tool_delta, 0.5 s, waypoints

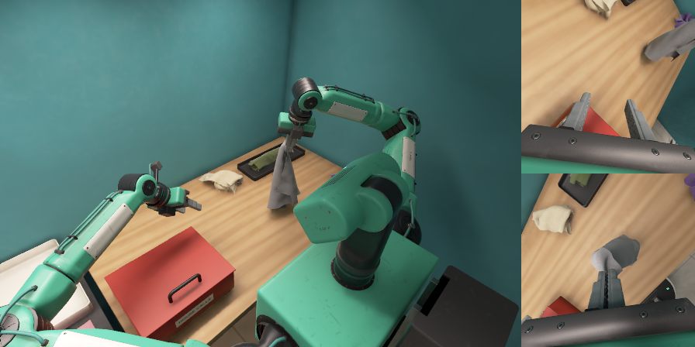R 112 541 854, -14 97 19, 99 14 1, 3. L -196 663 681, 46 76 45, 89 -41 -21, 51. Base. Camera 841, 2 61 79, 100 -3 0

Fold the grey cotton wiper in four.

R510442454507513459501 L500500500 B500500500
